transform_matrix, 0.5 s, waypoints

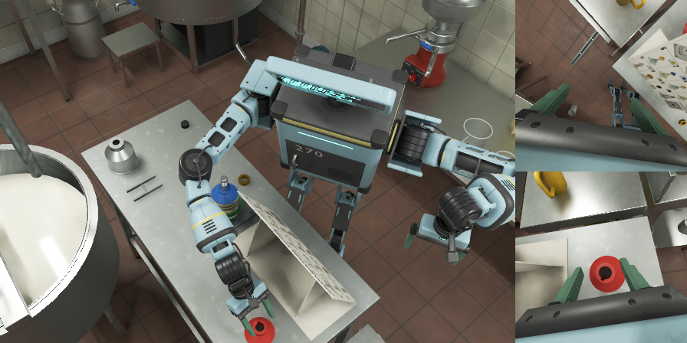R 632 -5 82, 24 53 -81, 91 -42 -1, 66. L 380 360 333, 0 0 -100, 0 -100 0, 110. Base. Camera 1078 152 1411, -57 -22 -79, -38 93 1
right matrix: 0.347 0.907 0.238 0.632 0.737 -0.421 0.529 -0.005 0.580 -0.009 -0.815 0.082; gripper: 0.066
left matrix: 1.000 0.001 0.000 0.380 0.001 -1.000 0.000 0.360 0.000 0.000 -1.000 0.333; gripper: 0.110
base: 0.000 0.000 0.000

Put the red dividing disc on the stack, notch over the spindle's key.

right matrix: 0.347 0.907 0.240 0.633 0.737 -0.421 0.528 -0.010 0.580 -0.006 -0.814 0.046
left matrix: 1.000 0.001 0.000 0.380 0.001 -1.000 0.000 0.360 0.000 0.000 -1.000 0.334
